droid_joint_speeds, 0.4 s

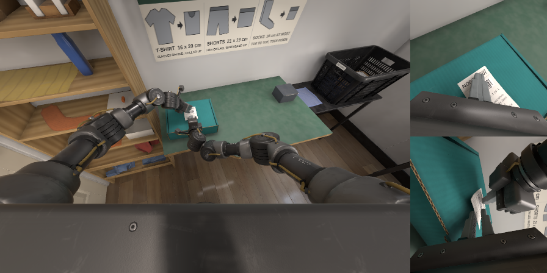R joints 50 -1 -106 68 43 -56 -28, 635 79 96, 93 18 -32, 32 6 95, 12. L joints 57 17 -64 60 -40 -25 66, 728 96 91, 53 -37 -76, -57 -82 0, 0. Torso joints 828. Base. Head 0 57. Camera 119 0 711, 54 0 -84, 0 -100 0

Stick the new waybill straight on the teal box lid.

[0.01, 0.04, -0.09, 0.13, 0.16, -0.09, -0.09, 0.89, 0.00, 0.00, 0.00, 0.00, 0.00, 0.00, 0.00, 1.00, 0.000, 0.000, 0.000, 0.000, 0.00, 0.00]
